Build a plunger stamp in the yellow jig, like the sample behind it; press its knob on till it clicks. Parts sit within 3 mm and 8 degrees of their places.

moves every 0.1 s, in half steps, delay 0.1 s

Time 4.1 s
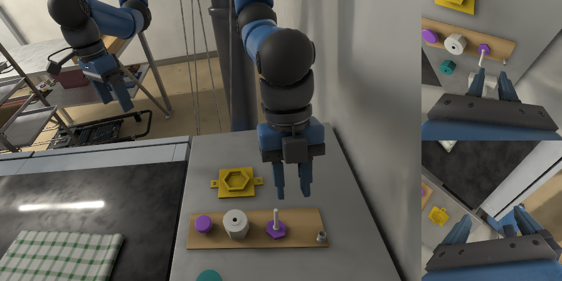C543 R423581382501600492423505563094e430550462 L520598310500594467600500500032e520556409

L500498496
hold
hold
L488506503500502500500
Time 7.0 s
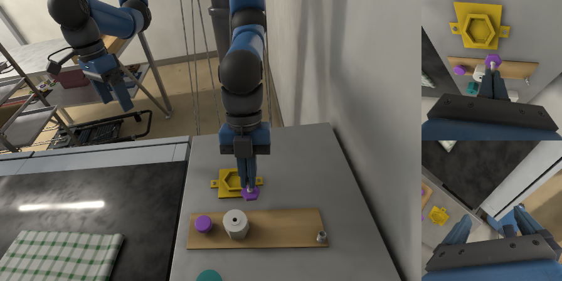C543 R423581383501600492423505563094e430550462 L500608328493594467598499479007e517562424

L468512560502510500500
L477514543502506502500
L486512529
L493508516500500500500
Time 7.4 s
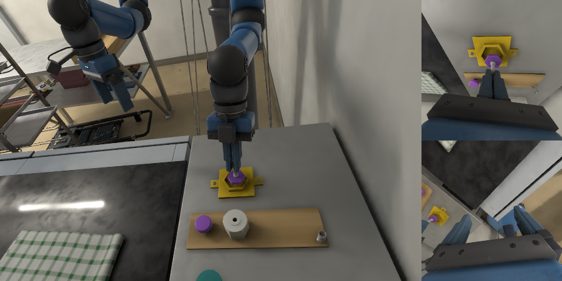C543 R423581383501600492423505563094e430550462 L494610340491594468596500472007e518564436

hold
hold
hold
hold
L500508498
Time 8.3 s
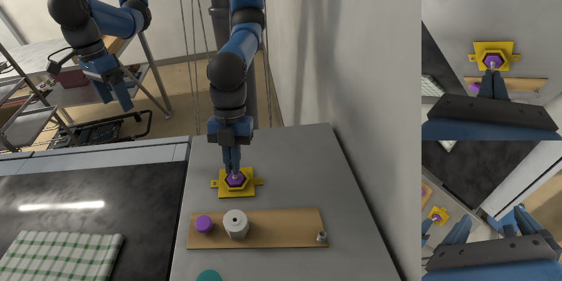C543 R423581383501600492423505563094e430550462 L493614341491594468596500472007e518564437

L500506500
hold
hold
L500500500500500500514
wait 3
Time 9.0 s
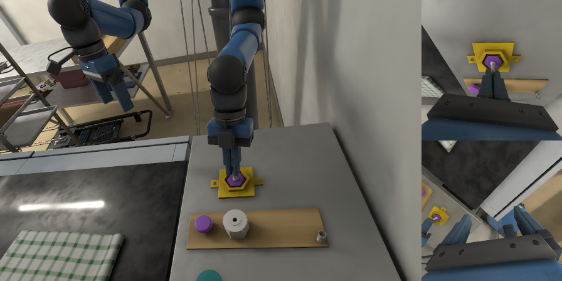C543 R423581383501600492423505563094e430550462 L493615341491594468596500472007e518564437

hold
hold
hold
hold
L500484502500500500540
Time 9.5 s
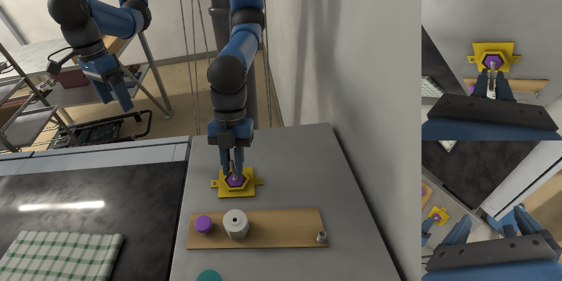C543 R423581383501600492423505563094e430550462 L493615341491594468596500472021e518564437

L500466500500498500540
L501450492500496500540
L499444480500492500540
L499466454500482500536
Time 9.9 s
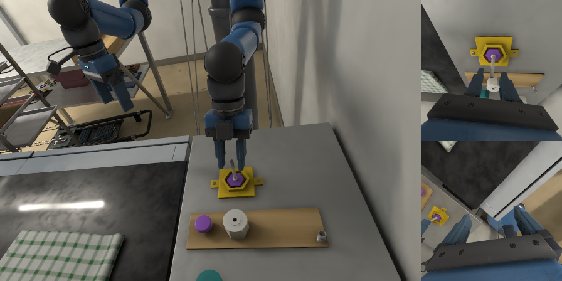C543 R423581383501600492423505563094e430550462 L493607340492594467597500475043e518564436

L499496430500474500500
L497514420500474500500
L495522422500478500500
L496526434500486500500
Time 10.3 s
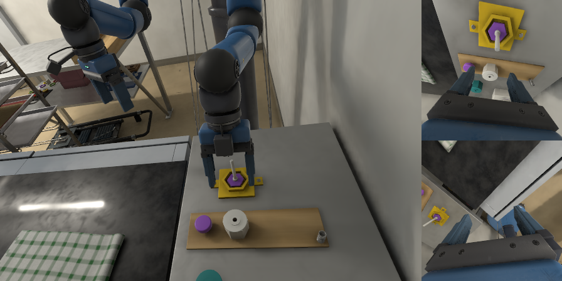C543 R423581383501600492423505563094e430550462 L493607325498594467600500492072e514561423

L498526444500494500500
L499520458
L500514474
L499508488
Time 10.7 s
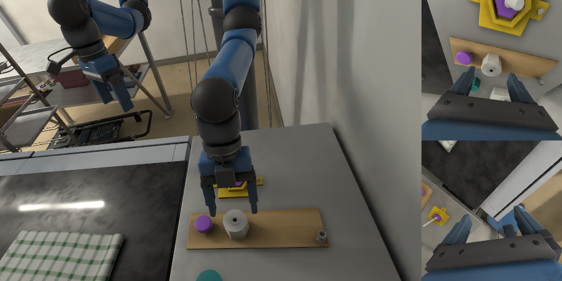C543 R423581382501600492423505563094e430550462 L492612313499594467600500497072e512557411

hold
hold
hold
L500516498
L500532494
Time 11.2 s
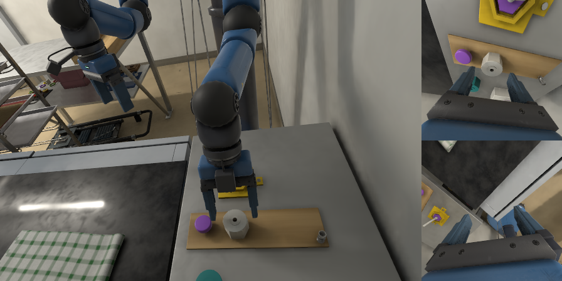C543 R423581383501600492423505563094e430550462 L492612312499594467600500497072e511556409

L500538494500498500500
L500536494500498500472
L500524496
L500508498
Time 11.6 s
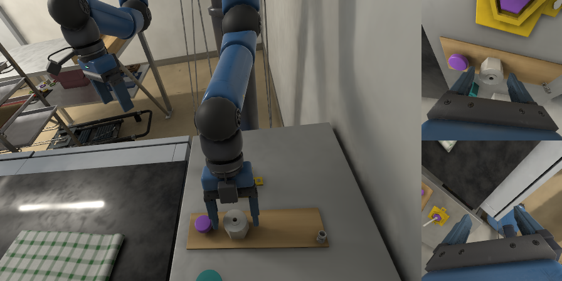C543 R423581382501600492423505563094e430550462 L492620311499594467600500498072e511555407

hold
hold
L500500502
hold
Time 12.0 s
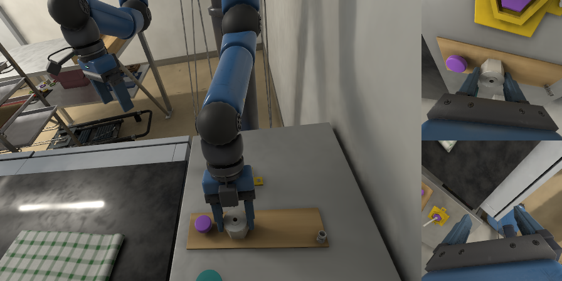C543 R423581383501600492423505563094e430550462 L492622310499594467600500498052e511555407

hold
hold
L500482500500500500490
L500462502
L501442508
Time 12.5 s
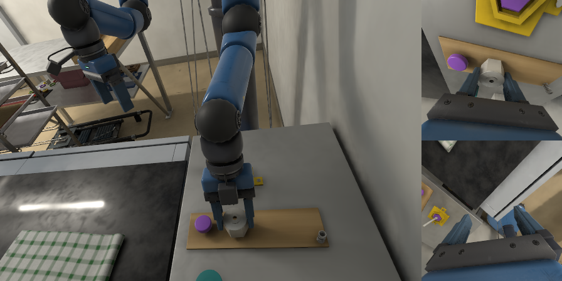C543 R423581382501600492423505563094e430550462 L492619310499594467600500498052e511555407

L501428518500502500500
L501426542500504500500
L504434564500504500500
L505452578
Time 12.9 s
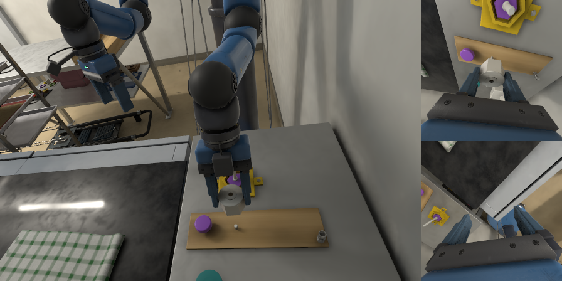C543 R423581382501600492423505563094e430550462 L492604317499594466600500496052e512557412

L504470584500502500500
L505486578
L506496569502502500500
L504502554
